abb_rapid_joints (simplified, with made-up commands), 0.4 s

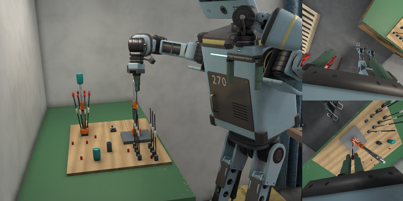R joints 119 78 -98 126 -81 85 95, 360 -337 247, 13 14 -98, 72 67 19, 11. L joints 130 69 -86 120 116 -111 56, 322 334 378, 0 0 -100, 0 -100 0, 110. Torso joints 506. Base. Camera 1141 1167 625, -48 -84 -25, -86 50 -4
T_ROB_R: MoveAbsJ [118.6,78.4,-98.1,126.1,-81.3,85.1,94.7], v10, fine, tool0;
T_ROB_R: g_MoveTo 10.9;
T_ROB_L: MoveAbsJ [129.6,69.0,-86.1,119.7,115.8,-111.1,56.0], v10, fine, tool0;
T_ROB_L: g_MoveTo 110.0;
Set_torso [506.5];
Set_base [0.0,0.0,0.0];

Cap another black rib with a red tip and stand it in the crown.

T_ROB_R: MoveAbsJ [118.8,78.4,-97.9,126.1,-81.1,85.3,94.7], v10, fine, tool0;
T_ROB_R: g_MoveTo 21.4;
Set_base [-0.2,-0.1,0.0];
